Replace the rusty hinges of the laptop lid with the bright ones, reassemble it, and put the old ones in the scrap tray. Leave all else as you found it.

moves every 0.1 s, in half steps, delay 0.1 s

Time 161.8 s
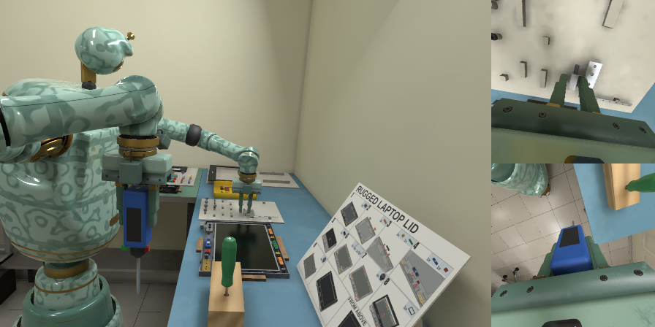C512 R456567387500600500600500495042e400526345 L510621556500600500600500507022e450553594

hold
hold
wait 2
L500482500
L500466500
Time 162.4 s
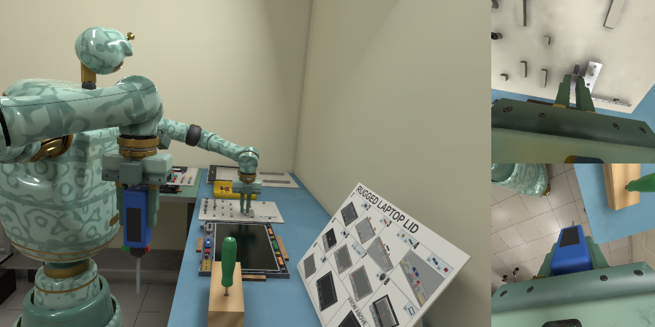C512 R456567387500600500600500495042e400526345 L509621556499600500600501508011e450553594

L499452496
L494448487
L485450456
L477460426e518482484
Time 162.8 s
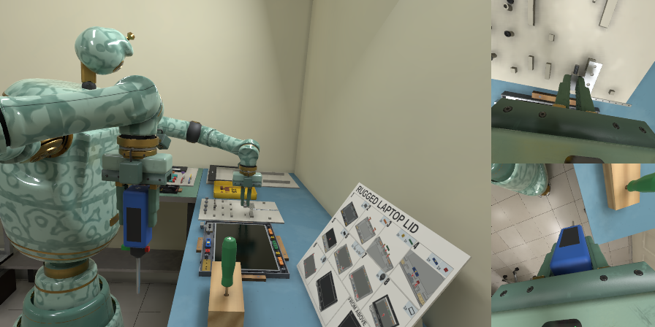C512 R456567387500600500600500495042e400526345 L509612555500600500600500508011e450549595

L471474406e525490472
L468488401
L465494400
L468498401
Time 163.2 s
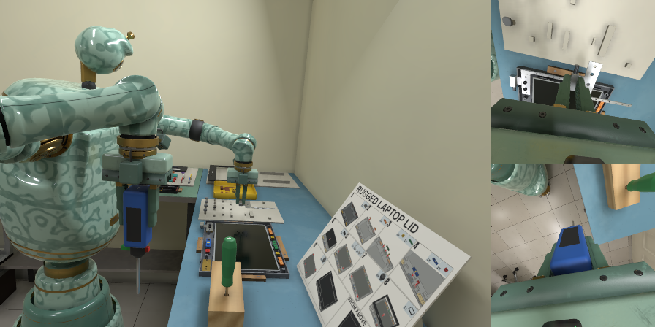C512 R456567387500600500600500495042e400525345 L504606537500600501600500507011e455547590

L468498401
L467496399
L467496399
L468496401498502499500
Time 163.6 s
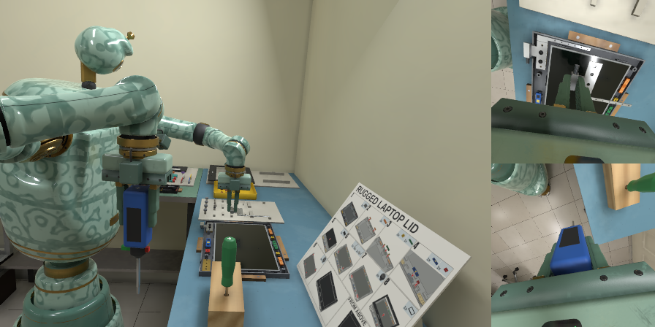C512 R457567387500600500600500495042e400525345 L497606516499600501600501508011e462549578

L468498401
L468498401
L468498401500500500500
L468496401
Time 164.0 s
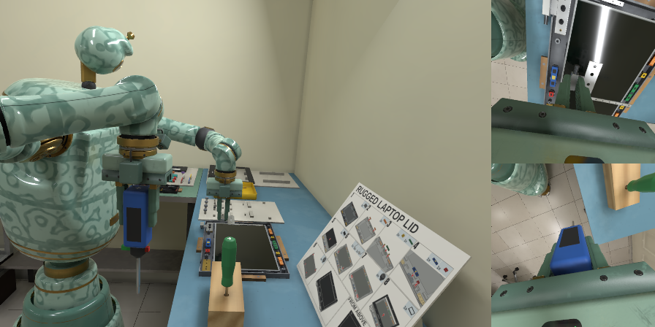C512 R457567387500600500600500495042e400525345 L490606494499600500600501507011e468551563

L466496402
L466496402
L468500401
L468504403
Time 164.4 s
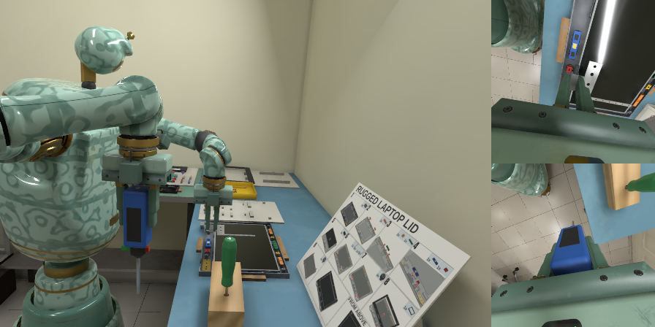C512 R457567387500600500600500495042e400525345 L483605473499600501600501507011e470552544

L471518413
L476532430
L487540460
L494540487
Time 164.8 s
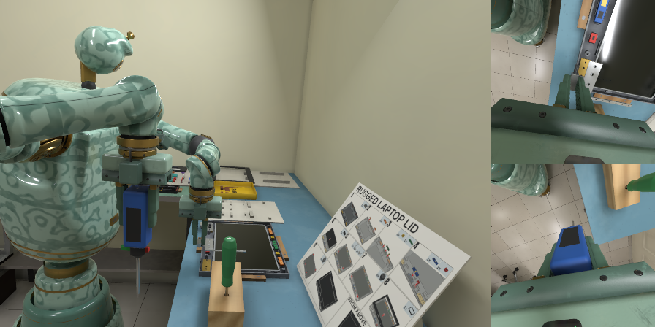C512 R456567387500600500600500495042e400525345 L477609455499600501600501507011e468555526

L498526501
hold
L501500502
hold
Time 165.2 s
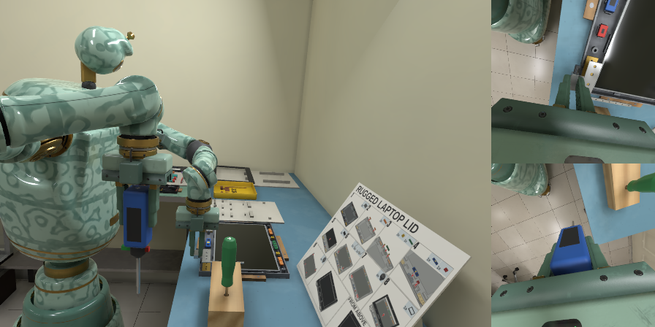C512 R456567387500600500600500495042e400525345 L476615453499600500600501507011e466558524

L501502502
L501512502
L500524500502500499500
L500528500
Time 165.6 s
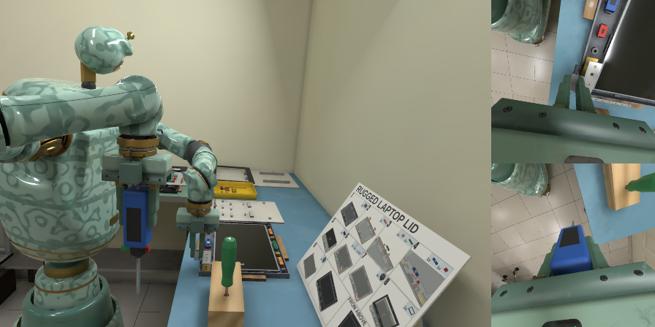C512 R456567387500600500600500495042e400525345 L477617453499600500600501507011e466559524

L499524502
L499520502
L501516502
L500508500
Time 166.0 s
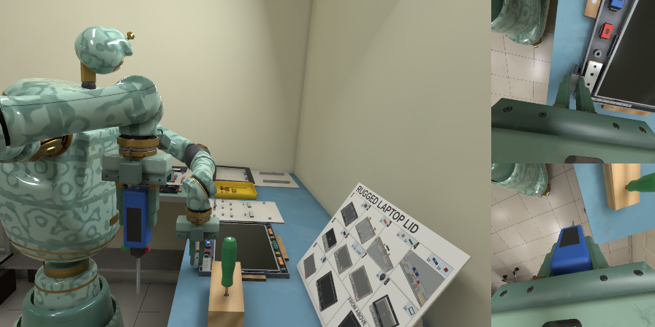C512 R456567387500600500600500495042e400525345 L477622453499600501600501507011e465562523

hold
hold
L498502501500500500510
L498502501500500500509
hold
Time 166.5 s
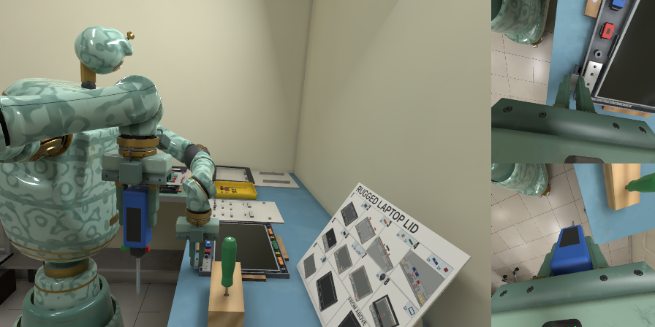C512 R456567387500600500600500495042e400525345 L477623453500600501600500507013e465562523

hold
L501494502
L499470504500504500500
L499442511500510500500
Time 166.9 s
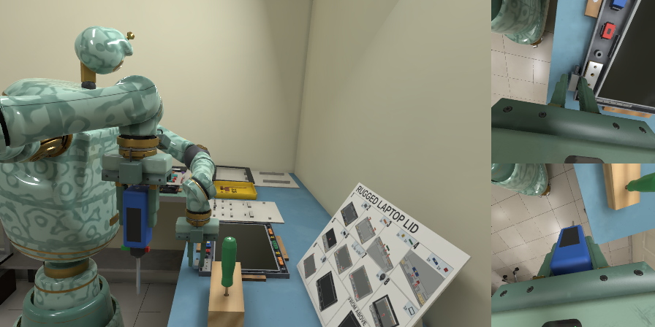C512 R456567387500600500600500495042e400525345 L477623453500600501600500507020e465562523

L500430537500518500500
L501436568500524500497
L502458593500526500500
L501480606501526502500
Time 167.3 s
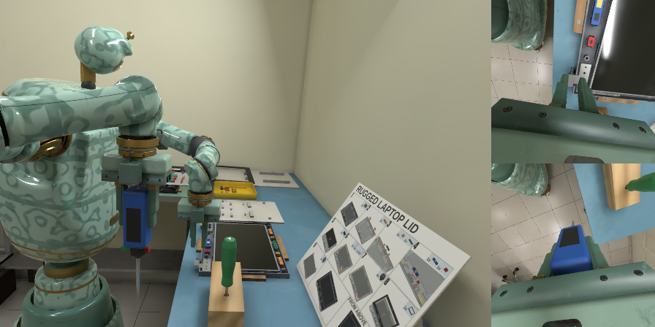C512 R456567387500600500600500495042e400525345 L477610460500600500600500495017e469554532

L500494610501528502500
L501498612502528501500
L501498614502528501500
L501498612501528502500
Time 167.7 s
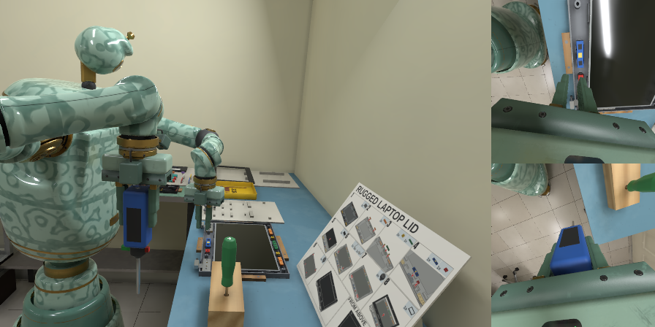C512 R456567387500600500600500495042e400525345 L477607483500600500597500475017e469551555

L501498612501528502500
L501498612502528499500
L501498612502526499500
L501498612501526502500
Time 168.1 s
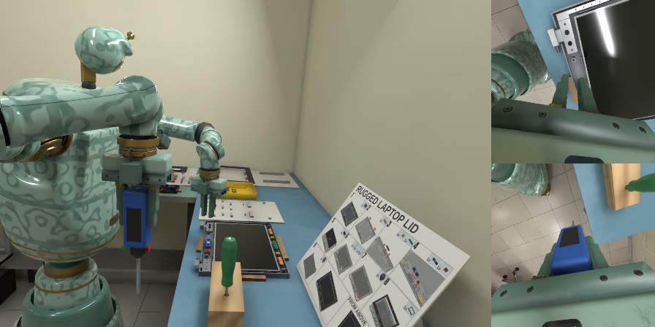C512 R457567387500600500600500495042e400525345 L478607507500600500590500456017e463547577

L500498610501528502500
L500498610502528499500
L500496610502526499500
L502496610501526502500
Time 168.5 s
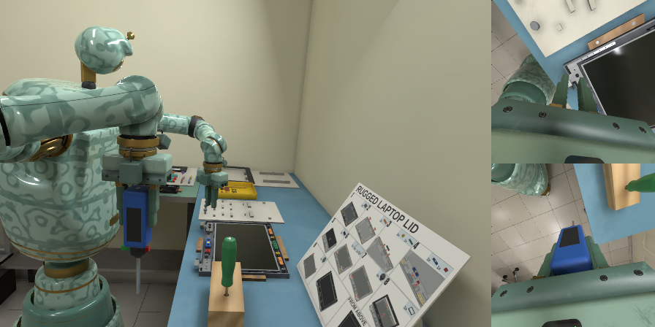C512 R457567387500600500600500495042e400525345 L478606530501600500579500439017e450543596

L502500610501528502500
L502504608500528500500
L499518598500526500500
L501532583502522499500
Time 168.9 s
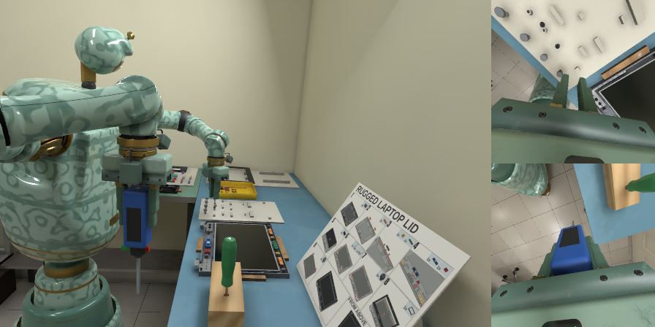C512 R456567387500600500600500495042e400525345 L479606553500600499565499424017e434540609

L500542550502516499500
L499542519
L499526502500502500500
L499508498
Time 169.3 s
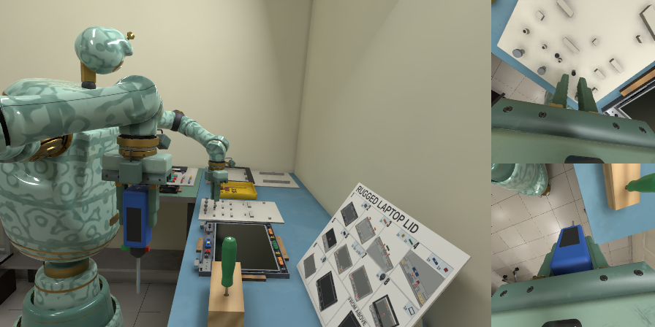C512 R456567387500600500600500495042e400525345 L479614565500600500556500417017e428541613

hold
hold
hold
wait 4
L499512498
